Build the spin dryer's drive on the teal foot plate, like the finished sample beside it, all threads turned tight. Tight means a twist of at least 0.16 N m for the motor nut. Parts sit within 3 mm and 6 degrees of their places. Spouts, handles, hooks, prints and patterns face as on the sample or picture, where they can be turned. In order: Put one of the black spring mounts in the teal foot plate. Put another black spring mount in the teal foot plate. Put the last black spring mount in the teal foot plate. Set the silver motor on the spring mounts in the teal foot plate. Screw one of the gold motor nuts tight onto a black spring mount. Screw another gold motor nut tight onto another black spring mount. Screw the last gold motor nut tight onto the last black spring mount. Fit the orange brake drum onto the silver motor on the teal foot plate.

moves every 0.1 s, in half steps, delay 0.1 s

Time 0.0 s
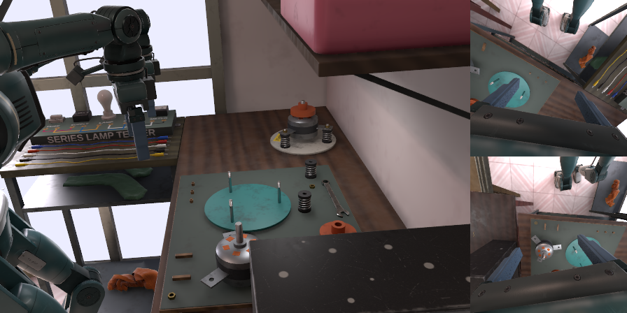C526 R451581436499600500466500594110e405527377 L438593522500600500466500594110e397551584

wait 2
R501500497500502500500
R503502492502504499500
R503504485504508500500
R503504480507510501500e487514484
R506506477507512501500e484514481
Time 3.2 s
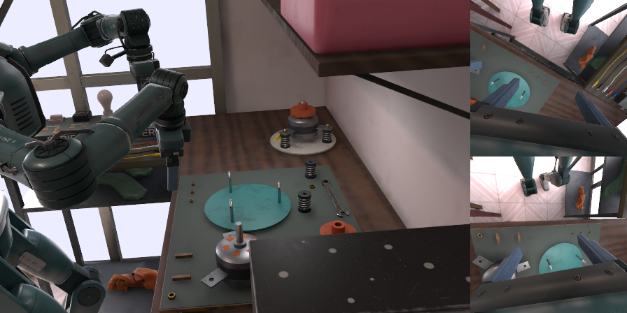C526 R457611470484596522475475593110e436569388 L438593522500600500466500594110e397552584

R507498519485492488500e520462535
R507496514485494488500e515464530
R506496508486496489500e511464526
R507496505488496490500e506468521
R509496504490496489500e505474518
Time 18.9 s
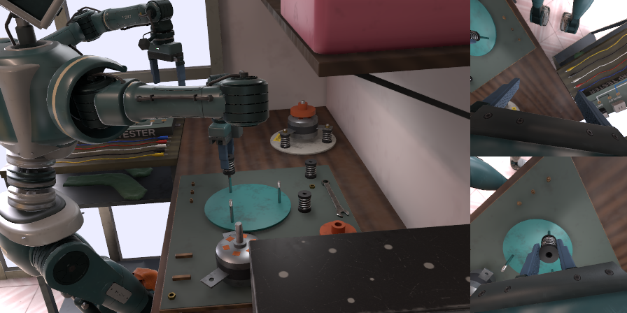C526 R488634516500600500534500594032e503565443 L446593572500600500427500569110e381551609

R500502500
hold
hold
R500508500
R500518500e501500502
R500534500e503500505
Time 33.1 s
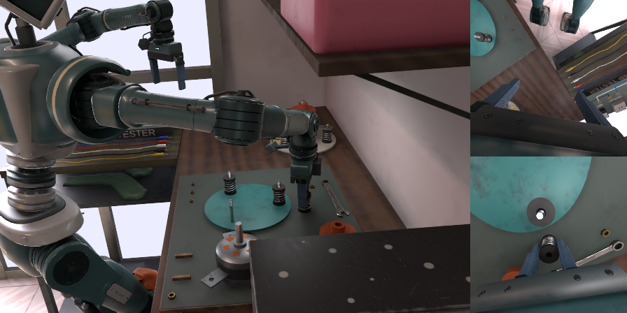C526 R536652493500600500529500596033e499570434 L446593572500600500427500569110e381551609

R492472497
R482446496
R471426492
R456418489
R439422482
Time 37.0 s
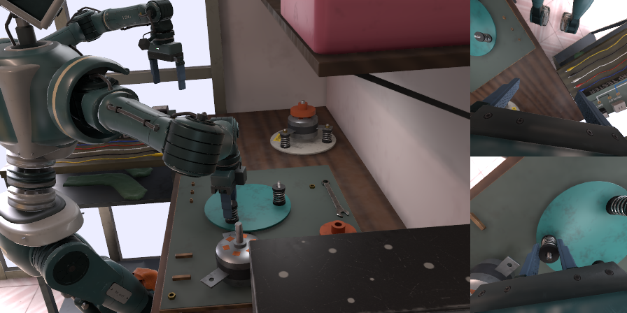C526 R490649479500600500527500596033e481571408 L446593572500600500427500569110e381551609

hold
hold
R499502498501500502516
R499500498
hold
hold
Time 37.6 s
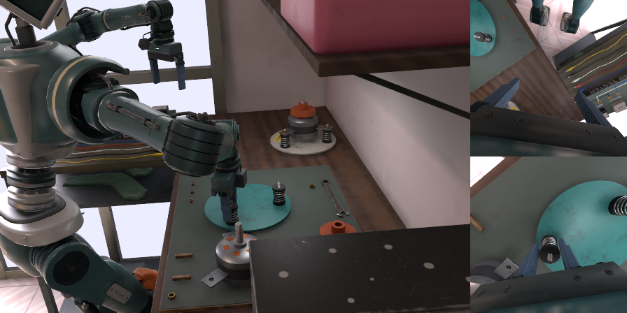C526 R489650479500600500527500596044e481571408 L446593572500600500427500569110e381551609

hold
hold
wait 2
R501488502
R501472502
R500454500
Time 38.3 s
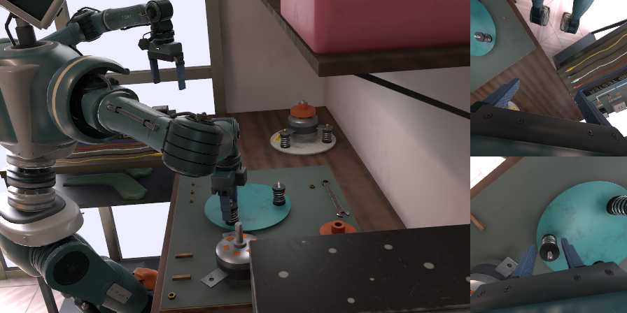C526 R490648479500600500527500596049e481571408 L446593572500600500427500569110e381551609

R499444498
R500452500
R500468500e494506496
R500484500e496506497
Re498506501
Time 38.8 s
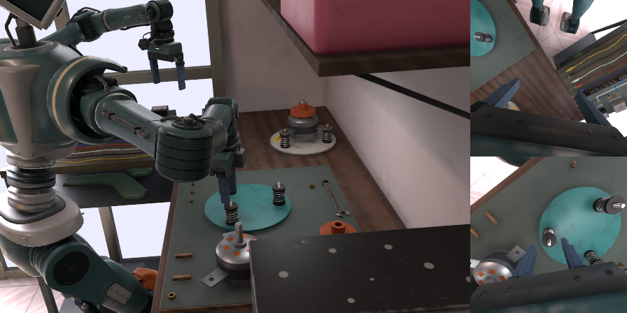C526 R489636479500600500527500596049e478571405 L446593572500600500427500569110e381551609

R500500500
hold
hold
R502500504 B500500499
R501500506 B499500498
R503500510 B499500496
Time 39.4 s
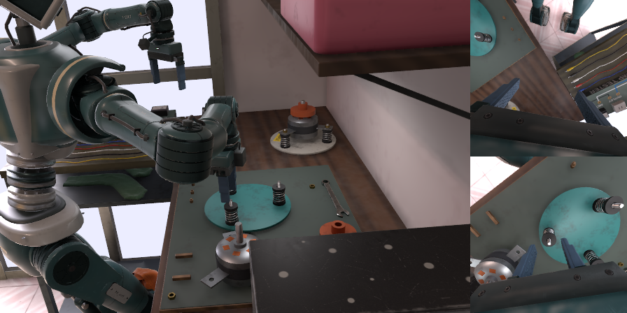C526 R490636479500600500527500596049e478572405 L446593572500600500427500569110e381551609

R502500513499498498500 B499499494
R503500514499496498500 B498499492
R505500518500496500500 B497499491
R504500521500496500500 B497499490
R504500525500494500500 B497499488
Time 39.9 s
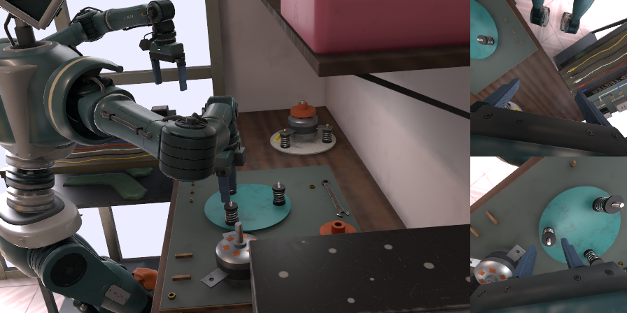C526 R490636479500600500527500596049e479571405 L448593569500600500429500571110e383551608

R506500529500494500500 B497499486
R506500530500494500500 B496499485
R506500533500494500500 B496499484
R507500535500494500500 B496499483
R508502538500494500500 B495499482
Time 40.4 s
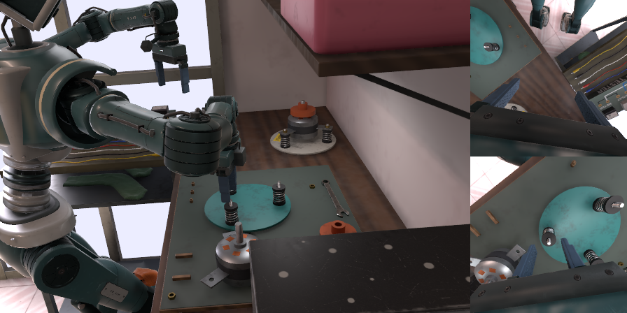C526 R490636479500600500527500596049e482569406 L450593564500600500433500574110e388551605

R509502540500492500500 B495498481
R507500541502492499500 B495498479
R508500543502492499500 B494498478
R507500546500490500500 B494499478
R507498546500490500500 B494499478
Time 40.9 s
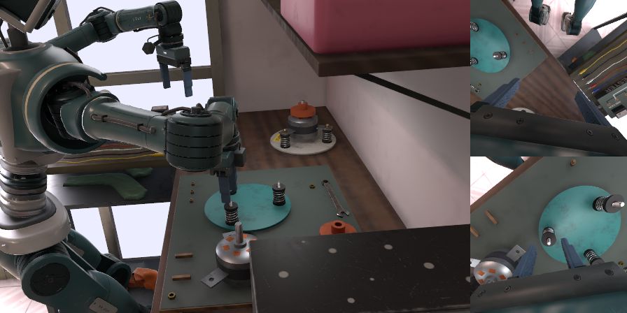C526 R490636479500600500527500596049e482567406 L454593555500600500439500579110e396551601

R508500547500492500500 B494498477
R508500547500492500500 B494498477
R508500547500490500500 B494498476
R509500549500490500500e525488550 B494498476
R509500549500490500500 B494498476
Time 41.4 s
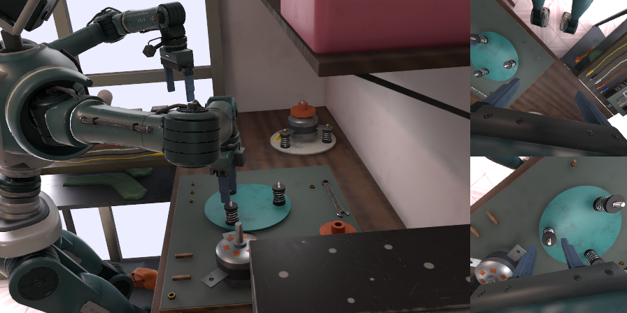C526 R490636479500600499527501596049e481566406 L458593545500600500446500584110e404551596

R509500549502490499500 B494498476
R509500549502490499500 B494499477
R510500546500492500500 B494499477
R508500547500492500500 B494498477
R507500546500490500500 B494498478
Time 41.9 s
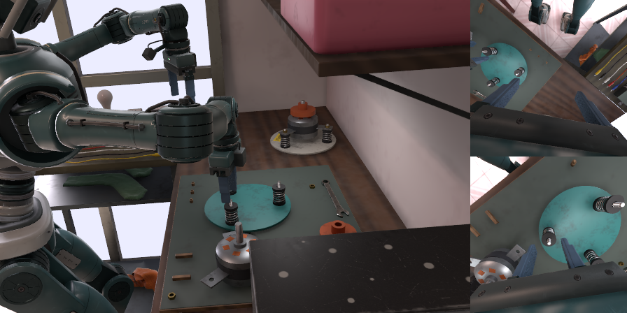C526 R490636479500600500527500596049e478564407 L460593534500600500454500589110e411551590

R508500543500492500500 B494498479
R508500543500492500500 B495498479
R509500540500492500500 B495499480
R507500537502492499500 B495499481
R505500536502492499500 B495499482
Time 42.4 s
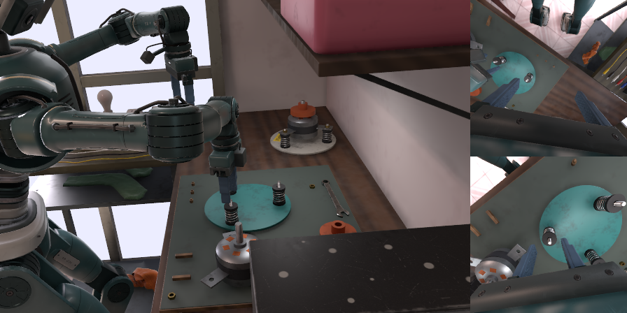C526 R490636478500600499527501596049e474564408 L462593524500600500462500592110e418551584

R506500533500494500500 B496498484
R506500530500494500500 B496499485
R506500529500494500500 B496499486
R505500527500496500500 B497499487
R505500522500496500500 B498499489
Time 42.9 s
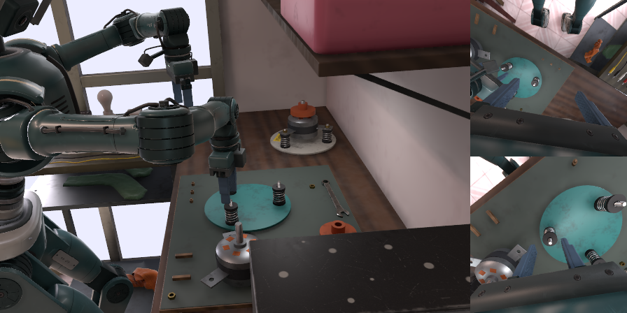C526 R489636478500600500527500596049e471565408 L462593517500600500468500595110e422551580

R505500518500496500500 B498499491
R504500516 B498499492
R502500513500498500500 B498500494
R503500510 B498500495
hold
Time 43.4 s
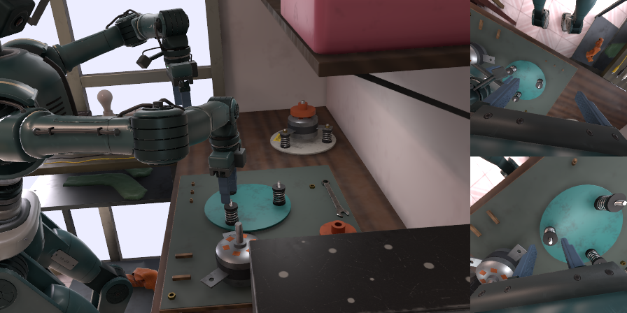C526 R490636478500600500528500596049e469565408 L463593513500600500471500596110e424551577

R501500502
hold
hold
hold
R501494488 L499500512500496500500
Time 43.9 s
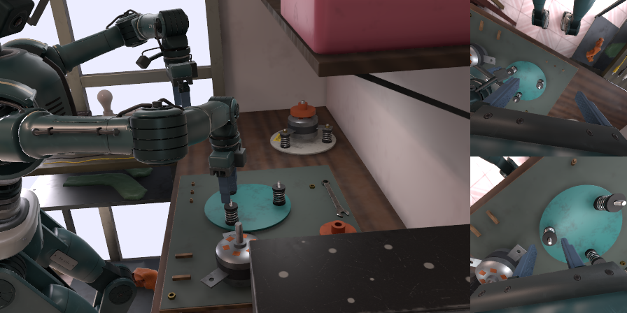C526 R490636478500600500528500596049e468565408 L463593512500600500472500596110e425551576

R505486475 L499500530500492500500
R509474453 L499500550500486500500
R512462431500498500500 L498500566500482500500
R513454419 L498500575500480500500
R514452412 L499500577500480500500
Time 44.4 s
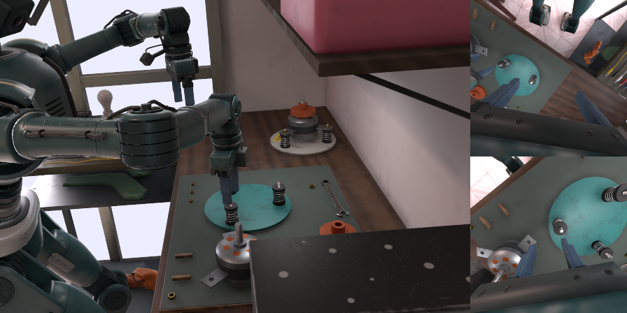C526 R491630468500600500527500596049e465563399 L463593522500600499462501593110e420552584

R515452410 L499500577500478500500
R515458410500498500500 L500500579500478500500
R515484414 L500500579501480502500
R513510424498498501500 L500500579501480502500
R509524446e480506474 L499500577502478499500
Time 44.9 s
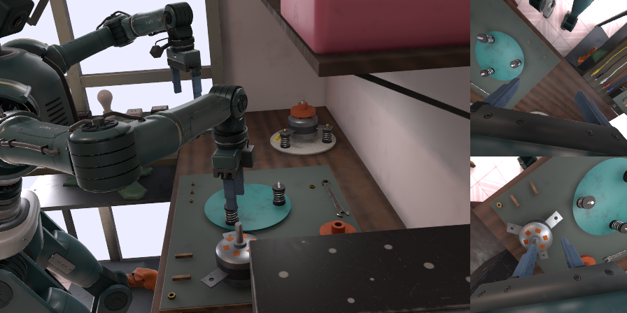C526 R495620444500600501526499597049e454561380 L463593544500600499444501583110e409555596

R505522470 L499500572502480499500
R503512489 L499500555500484500500
L500502536500490500500
L500500518
L500500504
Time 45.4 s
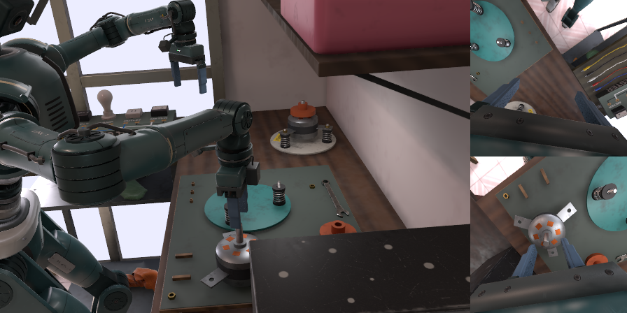C526 R496624436500600500525500597049e451562376 L463593561501600499431501573110e401556602

hold
hold
hold
R495510498
R491522496
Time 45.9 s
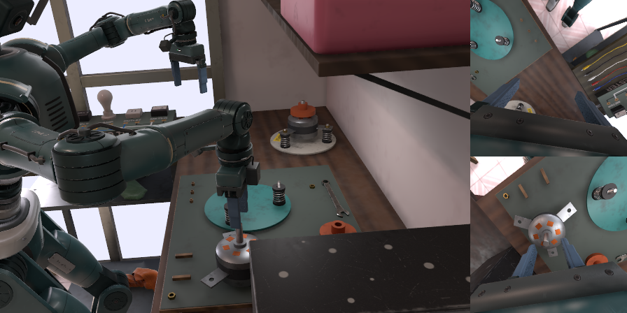C526 R496624436500600500525500597049e451562376 L463593562501600500431501573110e401556602

R495534494
R498542496
R500538500
R498528501
R498514501
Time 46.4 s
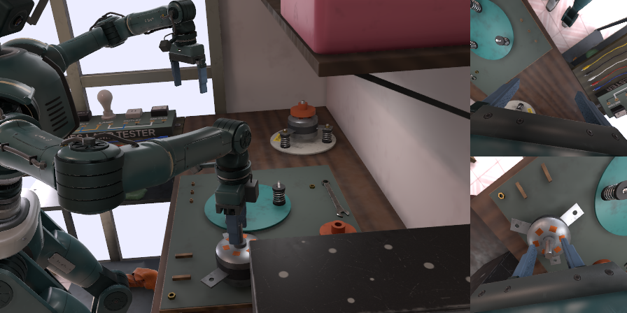C526 R495634435500600500526500597049e451565376 L463593562501600500431501573110e401556602

hold
hold
R500500500500500500460
R500500500500500500460
R500500500500500500460
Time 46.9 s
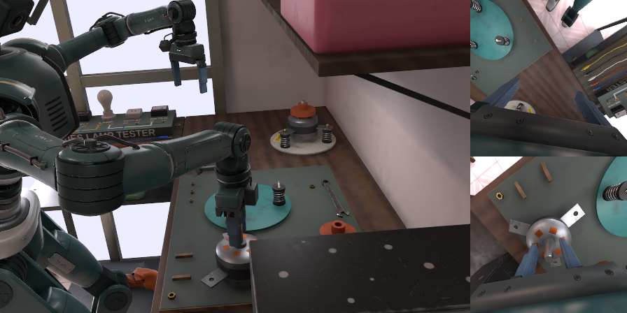C526 R495635435500600500526500597038e451566376 L463593562501600500431501573110e401556602

R500500500500500500466
hold
hold
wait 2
R501494506
R503484514500498500500
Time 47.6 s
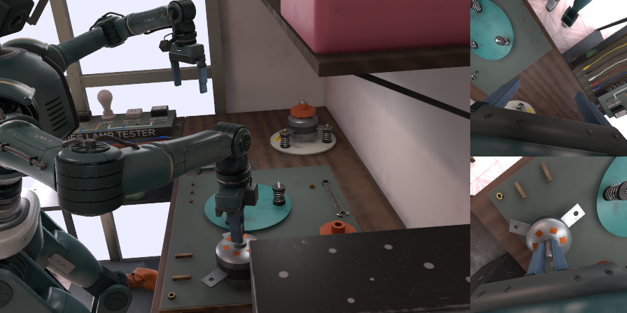C526 R495635435500600500526500597015e451566376 L463593562501600500431501573110e401556602

R505466531499496498500
R504442547500492500500
R506416560503492496500
R509400565504492494500e524460537
R508386568502490495500e525456545
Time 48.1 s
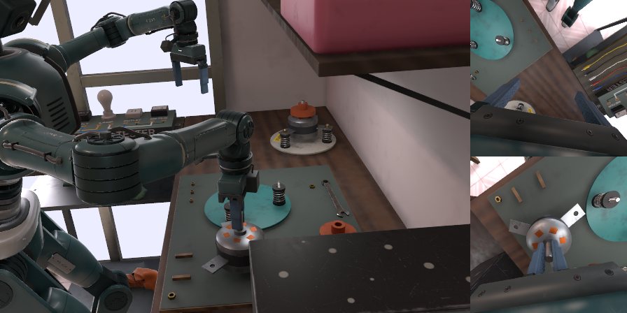C526 R495629443498600499521501598015e455564381 L464593562500600500431500573110e401556602

R505400572501490497500e526464552
R505424580502490495500e527470558 Le497492499
R502444584503490496500e528476564
R504454588503490496500e527480571
R505464589501490497500e525480579
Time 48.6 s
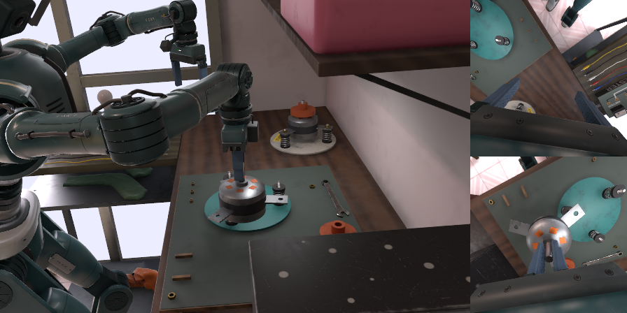C526 R497613463499600499512501599015e463557396 L463593562500600500431500573110e401555602

R503474590501490497500e520486579
R505478589503490496500e517490581
R504482588502490495500e513494583
R503488581501492497500e509500579
R500504563501492497500e505508558
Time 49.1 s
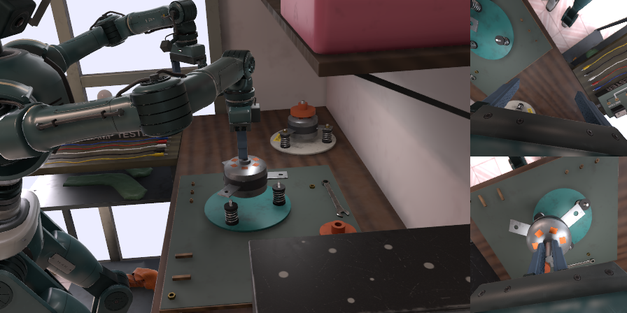C526 R499613487499600500502500600015e469556419 L463593562500600500431500573110e401555602

R500518540501492497500e503510541
R499514516499494498500e501508520
R498498505e500502509
R498482501501498497500e499494498
R498474501e500490500
